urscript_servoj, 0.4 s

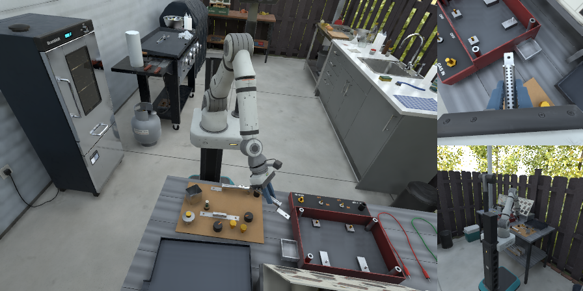R joints -18 28 119 93 17 53, 589 236 1006, 42 44 -79, 81 -58 11, 20. Torso joints 568. Base. Camera 1163 -16 1726, -78 4 -63, -1 100 7
servoj([-0.3092, 0.4941, 2.0709, 1.6295, 0.2929, 0.9264])
rq_move(209)
set_torso([0.568])
set_base([0.000, 0.000, 0.0000])

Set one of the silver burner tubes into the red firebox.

servoj([-0.4990, 0.5793, 1.9012, 1.7784, -0.0243, 1.1127])
rq_move(254)
set_base([0.000, 0.000, -0.0001])
